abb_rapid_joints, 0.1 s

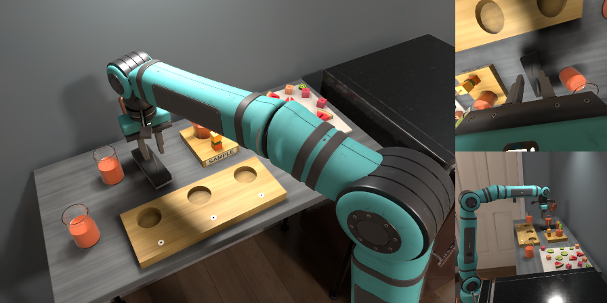R joints -32 5 91 0 84 21, 609 346 988, 0 0 -100, -20 98 0, 30. Base. Camera -83 330 1625, 69 -18 -70, -29 -96 -5
MoveAbsJ [-32.2,4.9,91.4,0.2,83.7,20.9], vmax, fine, tool0;
g_MoveTo 29.9;
Set_base [0.0,0.0,0.0];

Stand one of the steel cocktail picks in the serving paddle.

MoveAbsJ [-32.2,4.9,93.3,0.2,81.7,20.9], vmax, fine, tool0;
Set_base [-0.2,0.0,0.0];
